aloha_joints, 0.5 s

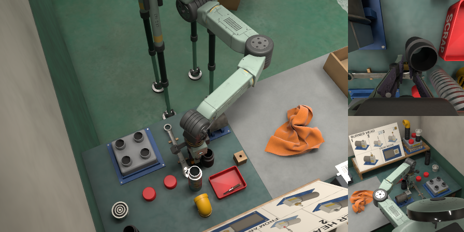R joints -21 95 87 86 85 92 24, 760 -216 34, 1 -1 -100, 100 3 1, 12. Torso joints 585. Camera 1213 -384 1184, -49 12 -87, 35 93 -7
[-0.370, 1.660, 1.525, 1.498, 1.490, 1.609, 0.412, 0.10, 0.585]

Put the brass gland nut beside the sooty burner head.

[-0.397, 1.659, 1.528, 1.564, 1.483, 1.612, 0.374, 0.00, 0.585]
